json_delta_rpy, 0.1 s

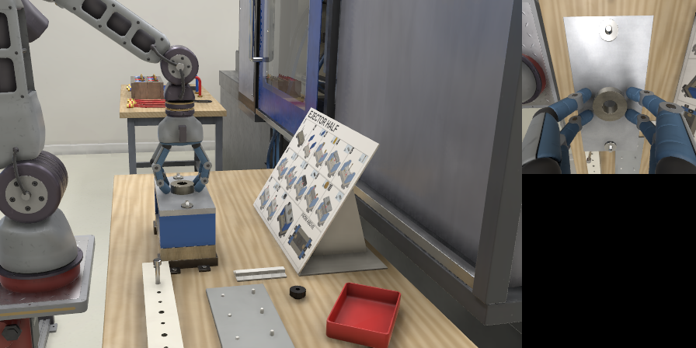R 609 -9 994, 1 0 -100, 100 1 1, 49, tips 19 -32 147, 18 33 147, -18 32 147, -18 -33 147. Base. Camera 504 -1166 1353, 23 93 -28, 97 -23 2

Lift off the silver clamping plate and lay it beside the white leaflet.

{"arm": {"grip": 0.32, "thumb": {"thumb_x": 0.0, "thumb_y": 2.3, "thumb_z": 0.0}, "index": {"index_x": 0.0, "index_y": -2.0, "index_z": 0.0}, "middle": {"middle_x": 0.0, "middle_y": -2.0, "middle_z": 0.0}, "ring": {"ring_x": 0.0, "ring_y": 2.0, "ring_z": 0.0}}}
